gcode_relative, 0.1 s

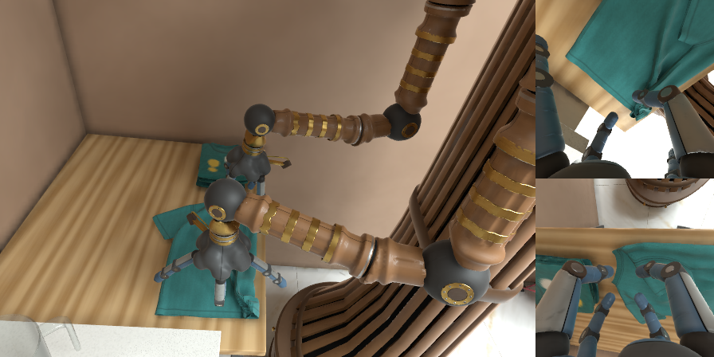R 498 -122 98, 12 -11 -99, 62 78 -2, 61, tips 0 -40 179, 40 0 179, 0 40 179, -40 0 179. L 491 216 91, 0 -1 -100, 13 -99 1, 44, tips 0 32 179, 146 0 158, 0 -32 179, -146 0 157. Camera 415 692 827, 1 -77 -63, -99 -10 12

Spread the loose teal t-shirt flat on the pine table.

T1 G91 G1 X16.6 Y7.0 Z0.9 A0.3 B0.7 C-0.4 S69.1
T1 M100 (thumb) 0.0 -5.6 0.0
T1 M100 (index) 6.4 0.0 0.0
T1 M100 (middle) 0.0 4.8 0.0
T1 M100 (ring) -4.8 0.0 0.0
T2 G91 G1 X14.7 Y2.1 Z0.4 A0.0 B0.0 C0.0 S43.9
